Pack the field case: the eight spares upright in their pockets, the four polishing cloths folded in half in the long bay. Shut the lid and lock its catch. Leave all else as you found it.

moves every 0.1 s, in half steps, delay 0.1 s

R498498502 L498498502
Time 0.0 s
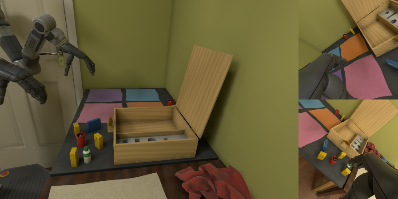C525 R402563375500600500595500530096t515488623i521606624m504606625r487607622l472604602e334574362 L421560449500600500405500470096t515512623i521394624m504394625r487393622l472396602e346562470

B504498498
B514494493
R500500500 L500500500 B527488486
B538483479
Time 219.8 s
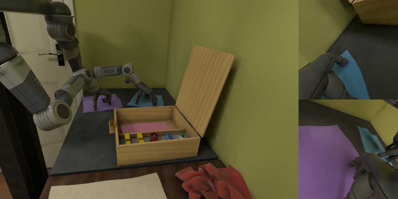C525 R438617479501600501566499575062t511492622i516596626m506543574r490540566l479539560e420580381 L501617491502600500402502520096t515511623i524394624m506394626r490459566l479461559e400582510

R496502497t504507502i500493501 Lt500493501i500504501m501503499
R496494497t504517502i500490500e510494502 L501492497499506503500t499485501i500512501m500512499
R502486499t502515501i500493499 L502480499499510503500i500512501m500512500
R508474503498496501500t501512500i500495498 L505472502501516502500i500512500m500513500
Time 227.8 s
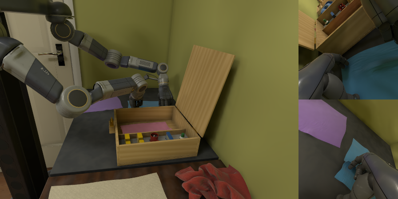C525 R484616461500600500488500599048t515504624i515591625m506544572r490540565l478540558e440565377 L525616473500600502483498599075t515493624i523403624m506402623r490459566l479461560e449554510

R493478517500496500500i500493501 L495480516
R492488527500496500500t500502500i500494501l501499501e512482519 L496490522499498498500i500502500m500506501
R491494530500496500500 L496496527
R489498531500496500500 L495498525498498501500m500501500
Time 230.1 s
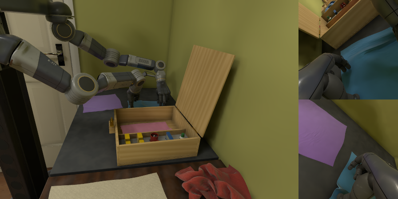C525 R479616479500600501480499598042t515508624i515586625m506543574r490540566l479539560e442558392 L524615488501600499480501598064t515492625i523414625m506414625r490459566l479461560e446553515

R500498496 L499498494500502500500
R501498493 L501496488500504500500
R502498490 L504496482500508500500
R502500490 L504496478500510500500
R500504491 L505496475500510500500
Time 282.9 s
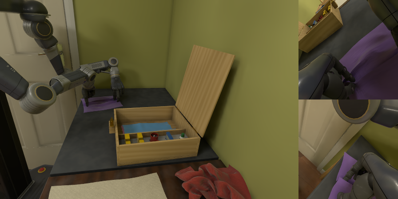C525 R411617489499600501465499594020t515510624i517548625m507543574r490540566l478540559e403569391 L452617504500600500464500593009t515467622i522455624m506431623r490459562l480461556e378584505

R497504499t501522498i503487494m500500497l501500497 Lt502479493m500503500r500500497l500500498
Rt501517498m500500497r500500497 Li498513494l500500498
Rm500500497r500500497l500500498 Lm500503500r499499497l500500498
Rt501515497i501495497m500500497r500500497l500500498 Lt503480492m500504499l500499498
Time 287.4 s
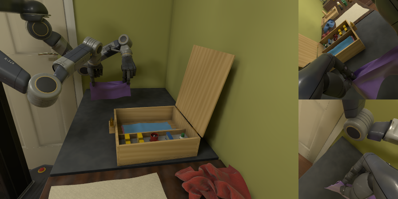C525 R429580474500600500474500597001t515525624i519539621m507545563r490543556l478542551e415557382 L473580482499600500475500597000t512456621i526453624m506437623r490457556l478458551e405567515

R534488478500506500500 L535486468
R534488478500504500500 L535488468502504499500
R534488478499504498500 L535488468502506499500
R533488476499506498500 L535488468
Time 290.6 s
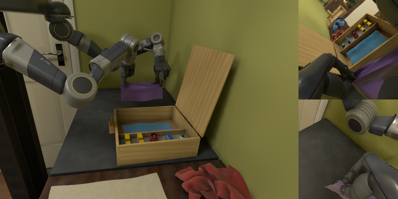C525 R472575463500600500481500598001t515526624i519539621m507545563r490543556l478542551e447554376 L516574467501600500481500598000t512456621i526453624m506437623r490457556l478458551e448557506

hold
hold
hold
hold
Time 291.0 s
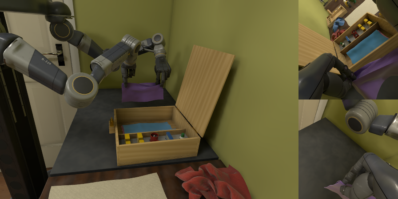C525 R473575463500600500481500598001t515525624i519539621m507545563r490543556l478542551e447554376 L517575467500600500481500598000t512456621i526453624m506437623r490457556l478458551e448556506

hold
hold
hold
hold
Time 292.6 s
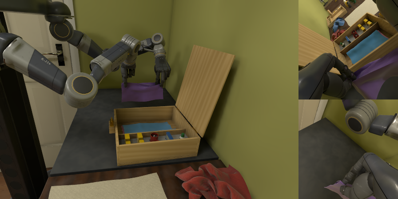C525 R473575463500600500481500598001t515526624i519539621m507545563r490543556l478542551e447554376 L517575467500600500481500598000t512456621i526453624m506437623r490457556l478458551e448557506

R501492488 L501492488
R501484477 L504484478
R504478464 L507476465500498500500
R507474453500498500500 L510472454
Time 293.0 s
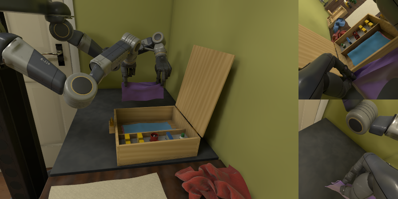C525 R473573460500600500481500598001t515526624i519539621m507545563r490543556l478542551e447553374 L518573464500600500481500598000t512456621i526453624m506437623r490457556l478458551e449556505

R509474448 L513474451
R509480448 L512480449
R506488447 L511488447
R507494444 L510494445
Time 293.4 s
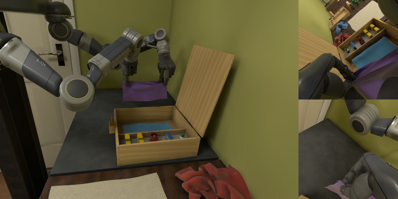C525 R476569449500600500480500598001t515526624i519539621m507545563r490543556l478542551e448553368 L521568453500600500480500598000t512456621i526453624m506437623r490457556l478458551e454552501

R507496444 L510498445
R507498444 L510498445
R509500443 L510498445
R510500445e491500466 L510498445
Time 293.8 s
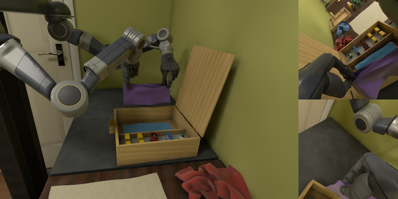C525 R478568437500600500480500598001t515526624i519540621m507545563r490543556l478542551e446555361 L523568441500600500480500598000t512456621i526453624m506437623r490457556l478458551e457550494

R508504446 L511504447
R507510449 L509512452
R504528464 L506528468
R501544484 L502542486
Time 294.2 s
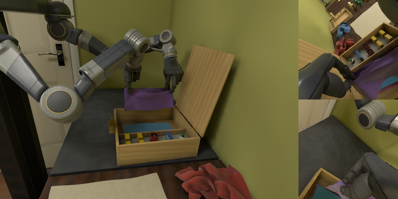C525 R481570426500600500480500598001t515526624i519540621m507545563r490543556l478542551e443556355 L526570430500600500480500598000t512456621i526453624m506437623r490457556l478458551e459547487

R496552505 L497550506
R492550520 L493550522
R490544532 L491544534
R489538540 L491536539e484518526
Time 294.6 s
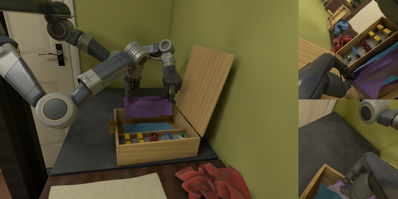C525 R481580427500600500480500598001t515526624i519540621m507545563r490543556l478542551e439561354 L525581432500600500480500598000t512456621i526453624m506437623r490457556l478458551e457552487

R491530534 L492528536
R491520525 L493520526
R493510513 L494510514
R496504505
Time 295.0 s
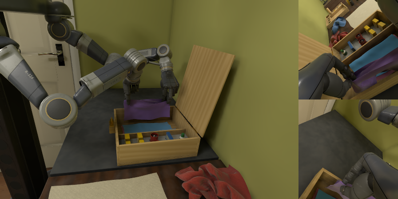C525 R479586433500600500480500598001t515526624i519540621m507545563r490543556l478542551e438563358 L524586438500600500480500598000t512456621i526453624m506437623r490457556l478458551e454556492

hold
hold
hold
hold
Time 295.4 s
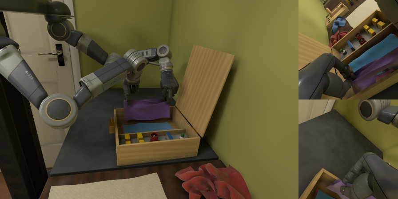C525 R479586434500600500480500598001t515526624i519540621m507545563r490543556l478542551e438563358 L524587438500600500480500598000t512456621i526453624m506437623r490457556l478458551e453556492

hold
hold
hold
hold
R496504505 L498502505
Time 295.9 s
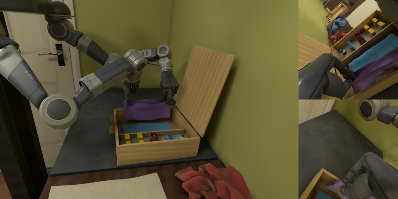C525 R479586434500600500480500598001t515526624i519540621m507545563r490543556l478542551e438564358 L524586438500600500480500598000t512456621i526453624m506437623r490457556l478458551e453556492

R496510509 L497506511
R493516513 L496512513
R493520513 L496518513500500500500
R496520500 L496520502
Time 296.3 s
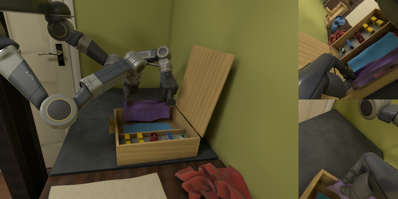C525 R479589435500600500480500598001t515526624i519540621m507545563r490543556l478542551e438564359 L523589440500600500480500598000t512456621i526453624m506437623r490457556l478458551e452557493

R499516485 L498516488
R500510475 L501510477
R499506471 L501504472
R499504471 L501500472
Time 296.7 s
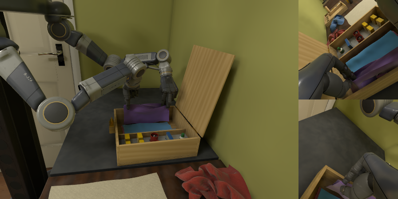C525 R479592432500600500480500598001t515526624i519540621m507545563r490543556l478542551e436566358 L524592437500600500480500598000t512456621i526453624m506437623r490457556l478458551e452558491

R499504471e494502480 L500502473
R500508473 L500506473
R500510473 L500510473
R498512474 L500510475
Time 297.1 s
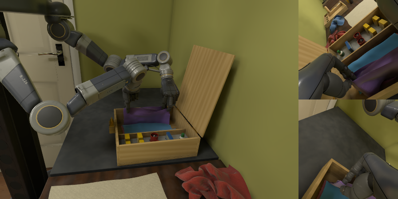C525 R480593426500600500480500598001t515526624i519540621m507545563r490543556l478542551e434567354 L524593431500600500480500598000t512456621i526453624m506437623r490457556l478458551e453558488

R498514474 L500512475
R499514476 L500512475
R499514476 L501512477
R500518478 L501516479
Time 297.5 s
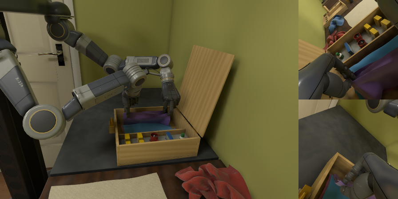C525 R480596420500600500480500598001t515526624i519540621m507545563r490543556l478542551e431568352 L525596425500600500480500598000t512456621i526453624m506437623r490457556l478458551e454558484

R499520480 L501518481
R499520480 L500520482
R499522480 L500518482
R498522483 L500520482
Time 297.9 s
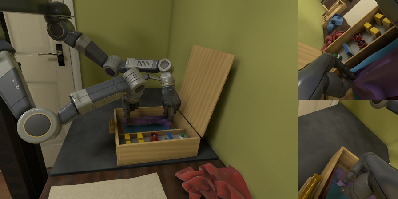C525 R480601416500600500480500598001t515526624i519540621m507545563r490543556l478542551e429570350 L525601421500600500480500598000t512456621i526453624m506437623r490457556l478458551e454558481

R498522483500500500500 L500520482
R499524485 L502522486
R500524487 L501522488
R499520489 L500518491
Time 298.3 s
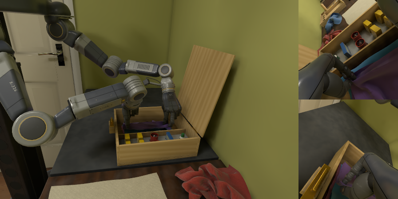C525 R481606412500600500480500598001t515526624i519540621m507545563r490543556l478542551e426572349 L525606417500600500480500598000t512456621i526453624m506437623r490457556l478458551e455557478

R498514492 L499512494
R498508496
hold
L498498501
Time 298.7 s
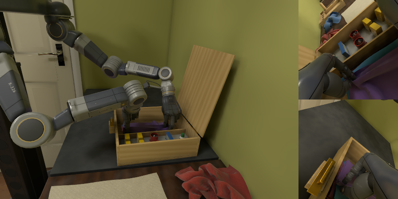C525 R481608411500600500480500598001t515526624i519540621m507545563r490543556l478542551e425573349 L525608416500600500480500598000t512456621i526453624m506437623r490457556l478458551e455557476

hold
R496498502 L499496503
R497492504 L498490505504500500500
R497484508 L498482510506500499500
R496474513 L498472514509500500500
R496466518 L498464517513500500500
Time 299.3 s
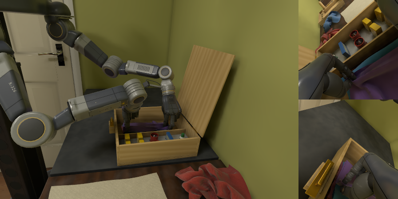C525 R481607411500600500480500598001t515526624i519540621m507545563r490543556l478542551e425572349 L525607416500600502480498598000t512456621i526453624m506437623r490457556l478458551e455557476

R496464522 L497462520515500499500
R495466525 L496464522516498501500
R495466525 L497466524518498500500
R496466527e521482505 L498466526518500500500
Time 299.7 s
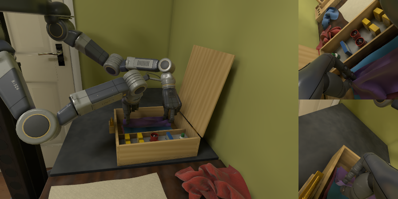C525 R481600416500600500480500598001t515526624i519540621m507545563r490543556l478542551e429570350 L525600421500599513479487597000t512456621i526453624m506437623r490457556l478458551e457554478

R495468530 L496468527521500501500
R493470531 L497470529521500501500
R493474531 L495472530522498500500
R494474532 L496472531522498500500e514472506
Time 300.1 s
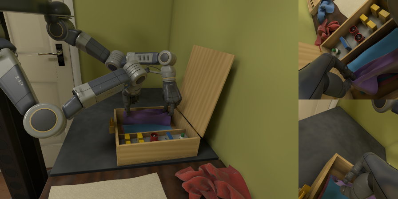C525 R480593422500600500480500598001t515526624i519540621m507545563r490543556l478542551e432567352 L525593426500596527479474594000t512456621i526453624m506437623r490457556l478458551e459550479

R493474535 L496476531522498500500
R494476537 L497478533522498500500
R493480538 L495482534523498501500
R493486538 L493484535522498500500
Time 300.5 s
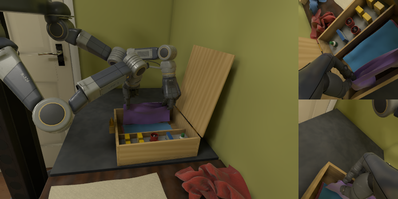C525 R479588428500600500480500598001t515526624i519540621m507545563r490543556l478542551e436565355 L524588433500591542478459588000t512456621i526453624m506437623r490457556l478458551e461546480

R494490532 L495488530518498500500
R494492523 L496492522513500500500
R495494512 L496496513509500500500
L498496505
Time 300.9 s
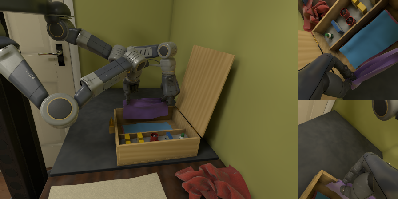C525 R479586435500600500480500598001t515526624i519540621m507545563r490543556l478542551e439563359 L523586440499584554477447582000t512456621i526453624m506437623r490457556l478458551e462544480

hold
R496500502
hold
hold
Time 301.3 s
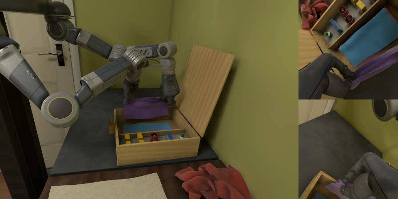C525 R479585435500600500480500598001t515526624i519540621m507545563r490543556l478542551e439563359 L523586440499583555476446581000t512456621i526453624m506437623r490457556l478458551e462543480

hold
hold
hold
hold
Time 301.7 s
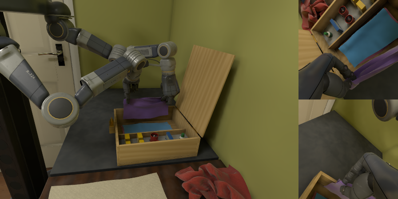C525 R479586436500600500480500598001t515526624i519540621m507545563r490543556l478542551e439563359 L523586440499583555476446581000t512456621i526453624m506437623r490457556l478458551e462543480

hold
R498506501 L499504503
R498512501 L498510501
R496520500 L498516501
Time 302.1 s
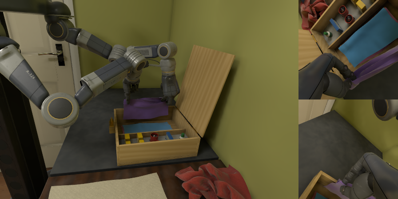C525 R479586435500600500480500598001t515526624i519540621m507545563r490543556l478542551e439563359 L523586440499583555476446581000t512456621i526453624m506437623r490457556l478458551e462543480

R496524497 L498518501
R498522492 L497520499
R497518486 L497522499
R499514480 L499522494
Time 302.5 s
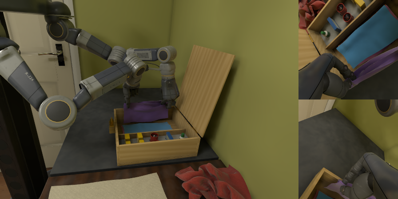C525 R479591434500600500480500598001t515526624i519540621m507545563r490543556l478542551e437565359 L523591440499583555476446581000t512456621i526453624m506437623r490457556l478458551e461545480

R500510475 L500518491
R500508473 L500514487
R498506474 L499512485
R500506473 L500508482
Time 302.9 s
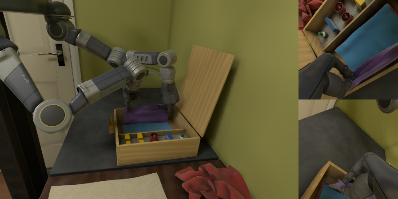C525 R480593429500600500480500598001t515526624i519540621m507545563r490543556l478542551e435567356 L524595437499583555477446581000t512456621i526453624m506437623r490457556l478458551e461546478

R500506475 L501506481
R500508475e494500485 L501506481
R499512476 L499506480
R499514476 L499506480
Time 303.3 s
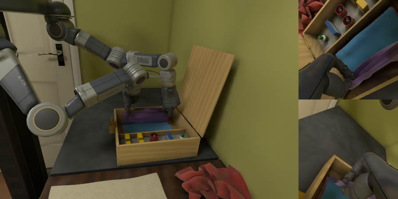C525 R480595423500600500480500598001t515526624i519540621m507545563r490543556l478542551e433568353 L524597432499583555477446581000t512456621i526453624m506437623r490457556l478458551e461545474

R498514479 L500508482
R500514478 L501510484
R500516478 L500510482
R498518479 L500510482
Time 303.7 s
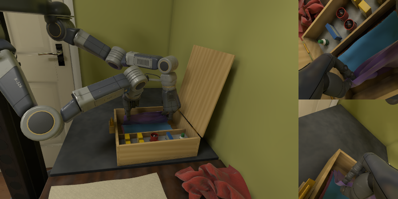C525 R481599418500600500480500598001t515526624i519540621m507545563r490543556l478542551e430569351 L524599428499583555476446581000t512456621i526453624m506437623r490457556l478458551e461544469

R499520480 L500510482
R498522483 L499512485
R499522485 L499512485
R499522485 L500512487
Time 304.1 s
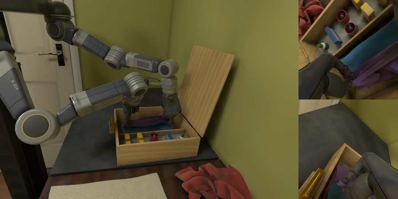C525 R481603414500600501480499598001t515526624i519540621m507545563r490543556l478542551e428570350 L524602424499583555476446581000t512456621i526453624m506437623r490457556l478458551e461543465

R497522486 L500512487
R498518488 L499512489
R498514492 L499508494
R498508496
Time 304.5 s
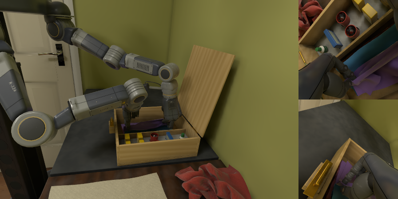C525 R481607411500600500480500598001t515526624i519540621m507545563r490543556l478542551e426572349 L525605421499583556476446581000t512456621i526453624m506437623r490457556l478458551e461542460

R497502499 L496498502
hold
hold
L498498501496500500500
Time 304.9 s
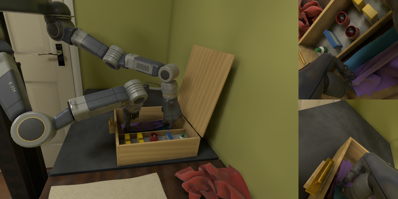C525 R481608411500600500480500598001t515526624i519540621m507545563r490543556l478542551e425572349 L524605420499583555476446581000t512456621i526453624m506437623r490457556l478458551e460542460

L500498500489502501500t505492497i496506497m500504499r500501502l500501501
L500500500482502500500t504504501i498495500m500502501r500501504l501502506
L500502500478502500500t503512503i498486501m500501502r500503507l501502505
L500502500475502500500t503514504i499485501r500502508l500501504
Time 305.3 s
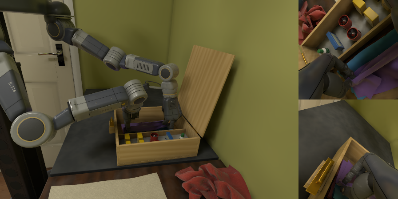C525 R481608411500600500480500598001t515526624i519540621m507545563r490543556l478542551e425572349 L525605419499588547477454586000t513457621i526449625m506438624r490458559l479460554e460544462

L500502500473502500500t502513503i499488500r500501505l500500502
L499502498475502500500t500505501i499495500r500500502l500500502
L499502498475502500500t500501500i499500500r500500502
L499502498475502500500r500500501l500500502
